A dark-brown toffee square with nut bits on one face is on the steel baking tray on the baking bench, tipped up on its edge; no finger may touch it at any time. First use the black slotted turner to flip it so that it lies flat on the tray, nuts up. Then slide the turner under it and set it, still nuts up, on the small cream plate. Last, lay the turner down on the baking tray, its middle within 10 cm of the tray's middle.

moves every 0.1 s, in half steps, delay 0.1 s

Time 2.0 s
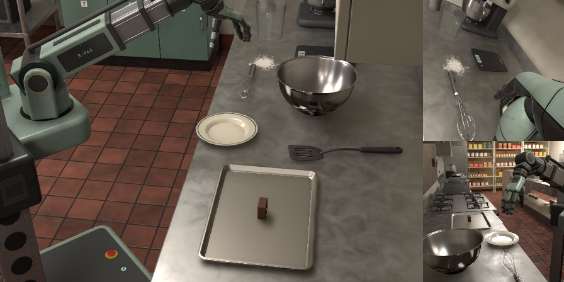C534 R503718706500600500582500557096t515488623i521606624m504606625r487607622e460677684

hold
R509502489500496500500t500503501i500497501m500496500r500496500
R520506471499490498500t500507501i500493501m500493500r500493500
R535512445496482495500t500510501i500490501m500490500r500490500
R548516422496476493500t500511500i500490500m500489500r500490500
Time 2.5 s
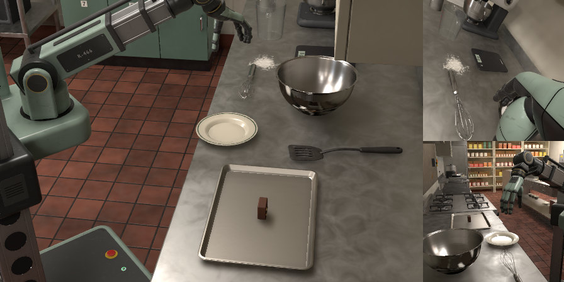C534 R507719700502600499578499562085t515497624i521596626m504598625r488598622e463678680

R561520401495470491500t500510500i500490500m500489500r500489500
R570522385495466491500t500510500i500490500m500489500r500489500
R578526376495462491500t500511500i500490500m500489500r500489500
R582528375494462489500t500511500i500489500m500489500r500490500
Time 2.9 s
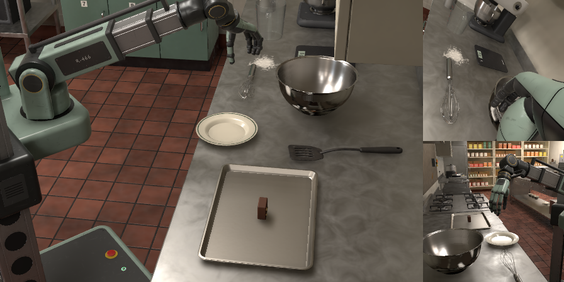C534 R518723681507600498564497577059t515510624i521583626m504583625r488584622e475681663

R588532380494460489500t500511500i500489500m500489500r500490500
R593534384494460489500t500510500i500489500m500489500r500489500
R599536389493460490500t500510500i500495500m500495500r500493500
R605538393493462490500t500504500i500495500m500495500r500495500
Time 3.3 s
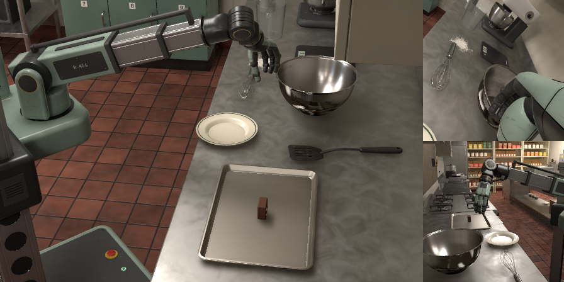C534 R532728664514599497546496588037t515521624i521572626m504572625r488573622e492685644

R609540400493462490500t500503500i500496500m500496500r500496500
R613542407494462489500t500500499i500498500m500499500r500497500
R615544413494462489500t501511498i500493499m500497499
R618544416494462489500t500501500i500499500m500499500
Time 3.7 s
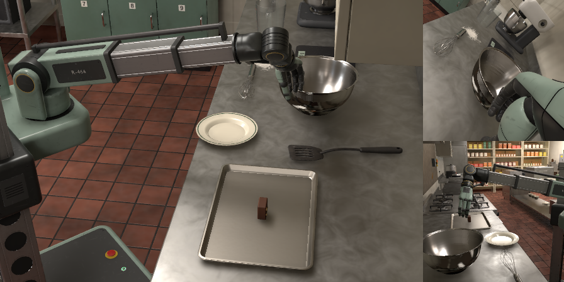C534 R551735647520598498525497597029t515525624i521568625m504570625r488569622e514690628

R616548421494464489500t500503500i500497500m500498500
R611552427495468491500t499497501i500503500m500500501
R596562440496474493500i500502500
R583572457496480495500
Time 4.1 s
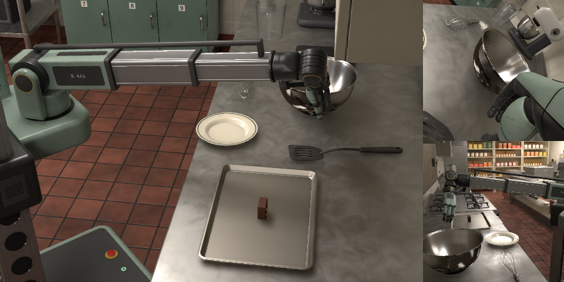C534 R570744634526597500506499600027t515526624i521568625m504568626r488569622e536698615

R561576474497488497500t500499500
R544576488
R528566497
R521554502
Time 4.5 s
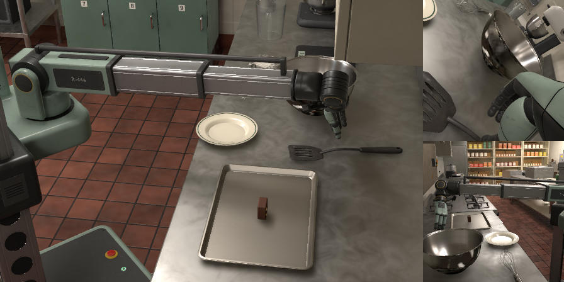C534 R579757631527596500500500600028t515525624i521569625m504568626r488569622e546709611

R513536502
R507518502
hold
hold
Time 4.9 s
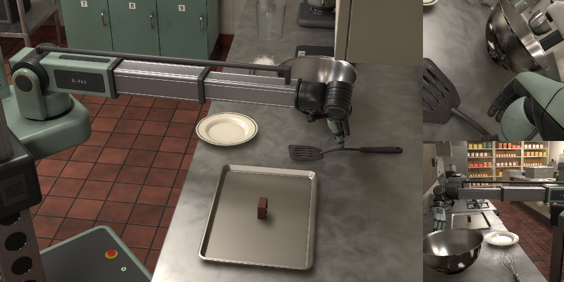C534 R581762631527596500500500600028t515525624i521569625m504568626r488569622e547713611

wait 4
R501496502
hold
hold
hold
R497510505499498496500
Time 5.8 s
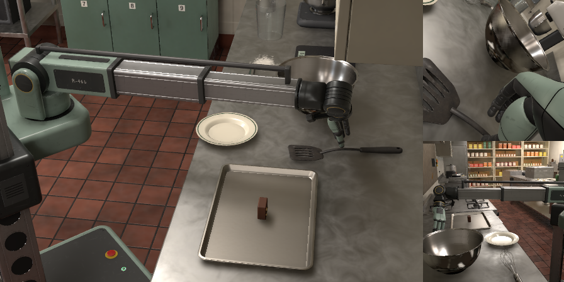C534 R581762631527596500500500600028t515525624i521569625m504568626r488569622e547713611

R499520509499498492500
R497532511501500489500
R497538511501500489500
R498538507499500492500
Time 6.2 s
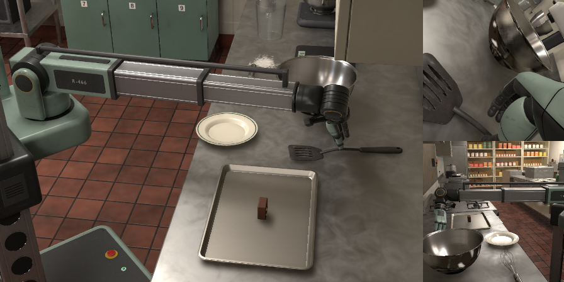C534 R581767633532595500500500600028t515525624i521569625m504568626r488569622e545717613

R499534504
R501528502
R499524503
R499518503
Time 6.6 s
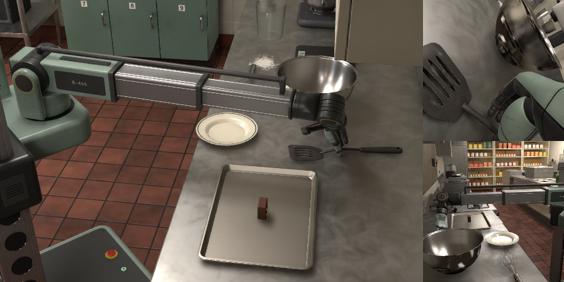C534 R581771633534594500500500600028t515525624i521568625m504568626r488569622e544722613

R500516500
R502516499
hold
Ri502502501
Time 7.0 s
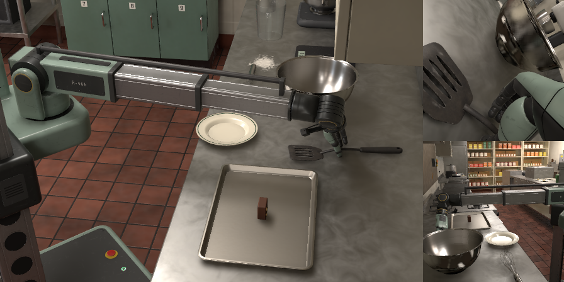C534 R581772633534594501500499600028t515525624i520567624m504568626r488569622e544723613

Ri502503501
hold
Ri502503502
R501508497t500503500i501500501m500495499r500496500
R501498497t500505500i501498501m500494499r500495500
R502492499i501497500m500494499r500495500
Rt500504500i501496500m500495500r500495500
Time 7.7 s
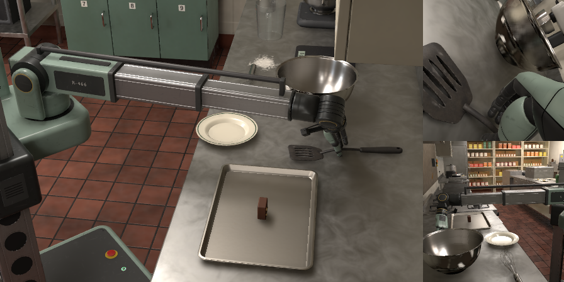C534 R581771633534594501500500600019t515529624i521565625m504562625r488564622e544722613

Rt500504500i500495500m500496500r500495500
Ri500496500m500496500r500495500
Rt500504500i500495500m500495500r500495500
Rt500504500i500495500r500495500
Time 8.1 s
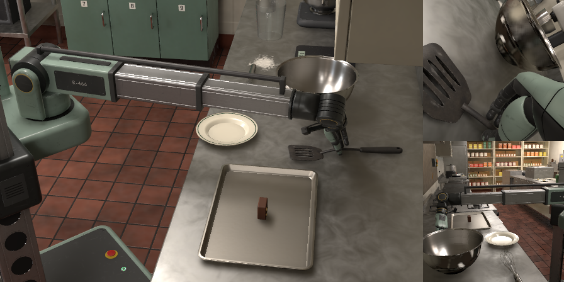C534 R581771633534594500500500600011t515533624i521561625m504558625r488558622e544721613

Rt500504500i500495500m500496500r500495500
Rt500499500i500495500m500499500r500495500
Rt500499500i500495500r500496500
Ri500495500
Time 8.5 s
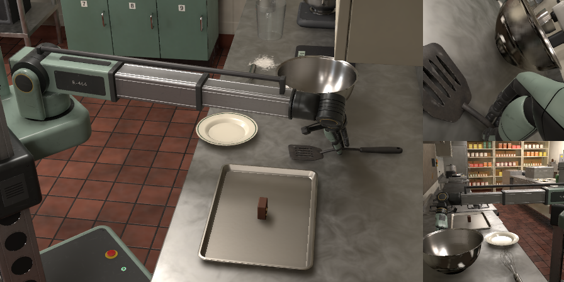C534 R581771633534594500500500600007t515533625i521555626m504556626r488552622e544721613

R498498501500502500500t500505499i500499499m500499499r500497500
R496498501500506500500t501511497i500497498m500497499
R492498502500514500500t501516495i499495497m500496498
R489498504500522500500t501514496r500498499
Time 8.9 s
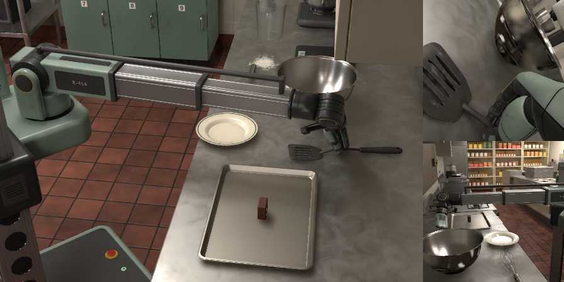C534 R580771633534594499503500600004t515536624i521554625m504555625r487550622e542721613

R485498507500528500500t501512496i499493497m500495498
R483498507500536500500
R482498508499540498500
R479498507499542498500t500512496
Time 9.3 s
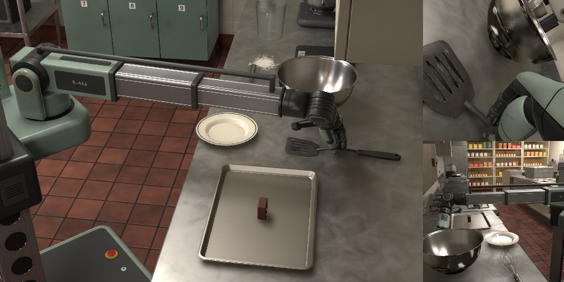C534 R578771633533594493522500598003t516536624i521554625m504555625r487549622e535721617

R479498507499542498500
R479498507500542500500
R479498507500544500500
R479498507500544500500
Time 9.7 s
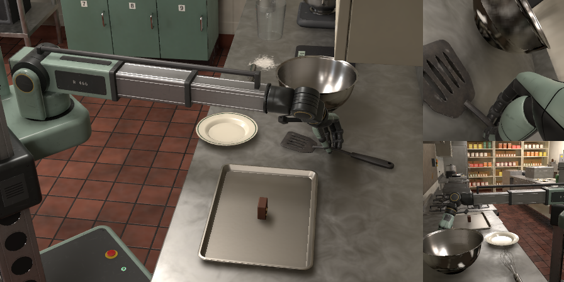C534 R574771634530594485545500589003t515536624i521554625m504555625r487549622e526721623

R479498507500542500500
R480498509500542500500
R482498508500542500500
R481498506499544498500
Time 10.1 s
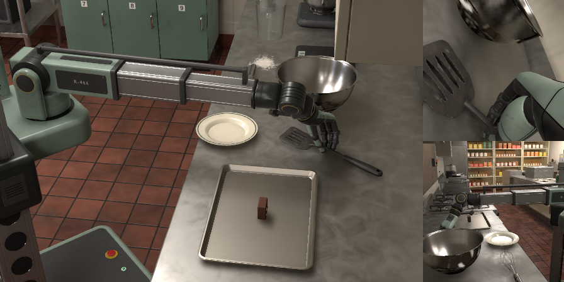C534 R570771635525594477568500573003t515536624i521554625m504555625r487549622e518721629

R481498506497542499500
R481498506498538501500
R485498507500534500500
R489498504500526500500
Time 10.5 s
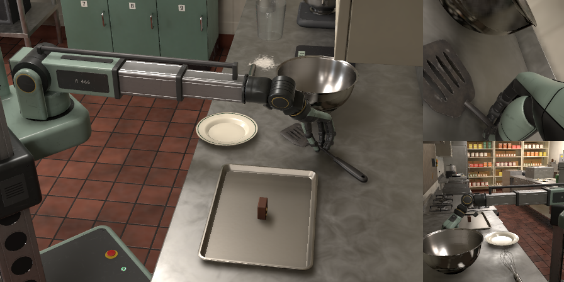C534 R567771635519594472583500556003t515536624i521554625m504555625r487549622e513721636

R492498502500520500500
R495498504
hold
hold
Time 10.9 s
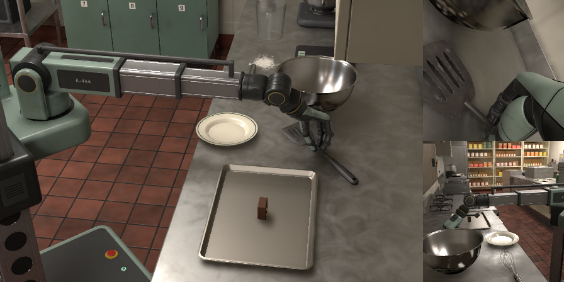C534 R566770636517594471586500551003t515536624i521554625m504555625r487549622e511721639

Rt499512496i500494498
R500500500
hold
hold
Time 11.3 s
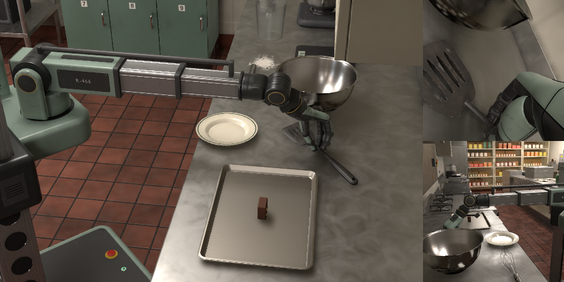C534 R566771636517594471586500551003t515536624i521554625m504555625r487549622e511721639

hold
R500500500
hold
hold
Rt499506498i500497499m500498499
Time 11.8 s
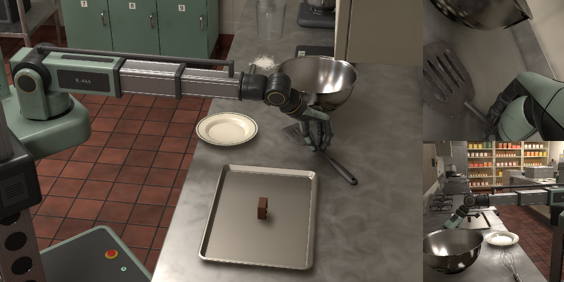C534 R566771635517594471586500551003t515536624i521554625m504555625r487549622e511721639

Rt501500500i500499500m500499500r500499500
Rt500499500i500501500m500501500r500501500
hold
Rt499500500i500501500m500501500r500502500
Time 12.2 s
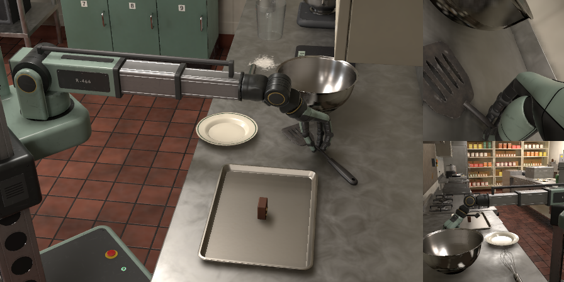C534 R566771635517594471586500551007t515534624i521556625m503556625r487550622e511721639

Rt500499500i500501500m500502500r500502500
Rt500495500i500505500m500505500r500506500
Rt500491500i500510500m500510500r500511500
Rt500490500i500512500m500512500r500515500
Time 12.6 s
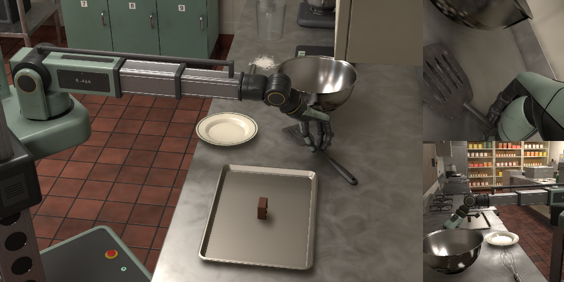C534 R566771635517594471586500551016t515530624i521561625m503561625r487556621e511721639

Rt500489500i500512500m500512500r500517500
Rt500493500i500509500m501508500r500513500
Rt500497500i500505500r500508500
Rt500499500
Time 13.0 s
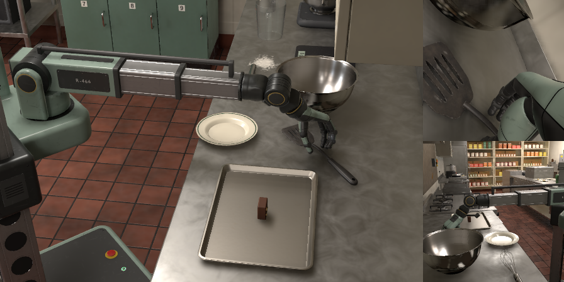C534 R566771635517594471586500551038t515520624i521573625m504573625r487573621e511721639

hold
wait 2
R502494499
R503484497503502501500
R506472487508502504500
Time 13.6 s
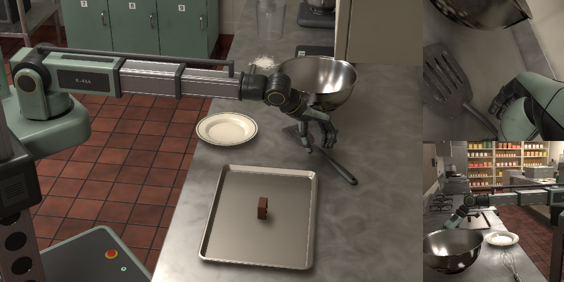C534 R566770635517594471586500550039t515520624i521574625m504573625r487574621e512721638

R512462477513500506500
R523464461516500512500
R537472440521500514500
R548484422524500515500
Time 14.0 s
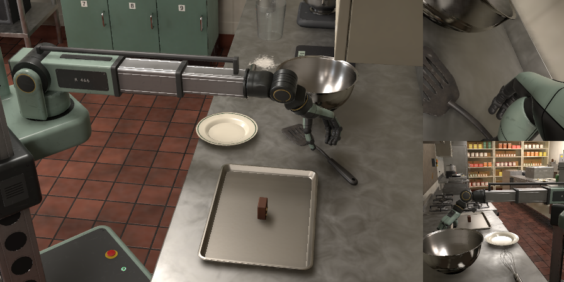C534 R570764628510598481587501550039t515520624i521574625m504573625r487574621e518715630

R553494410526500517500
R552496412526500515500
R546498420523500514500
R538498435520500510500
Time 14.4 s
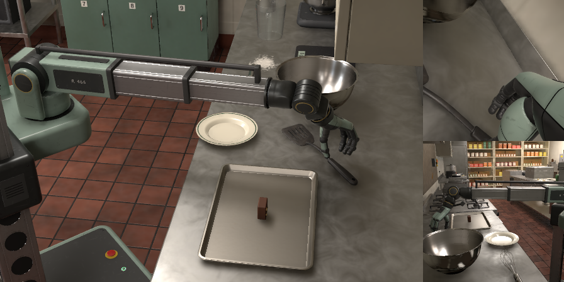C534 R578764614502600495586501550039t515520624i521574625m504573625r487574622e531713610

R528498451516500510500
R519498467
R510498484
hold
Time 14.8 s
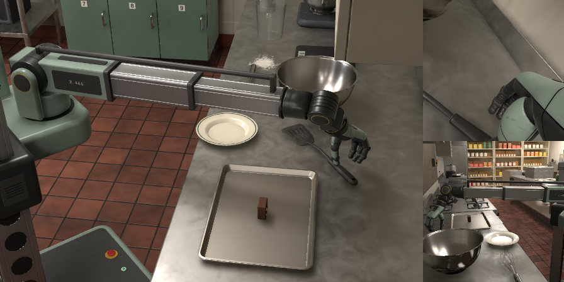C534 R582764609498600501586501551039t515520624i521574625m504573625r487574622e537714601

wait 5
R501498504
hold
hold
hold
